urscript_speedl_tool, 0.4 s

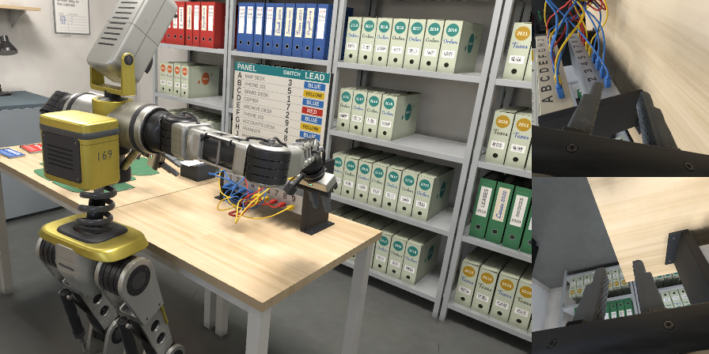R 192 462 1238, 32 87 38, -76 0 65, 29. L -307 517 1687, 84 42 -34, -28 87 40, 40. Base. Camera 647, 2 30 95, 100 -7 0

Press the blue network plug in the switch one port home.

speedl(in_tool([0.000, 0.000, 0.000, 0.00, 0.00, 0.00]), a=5) # right
rq_move(188) # right
speedl(in_tool([0.002, -0.001, -0.005, 0.00, 0.01, 0.02]), a=5) # left
rq_move(162) # left
set_base([0.000, 0.000, 0.000])
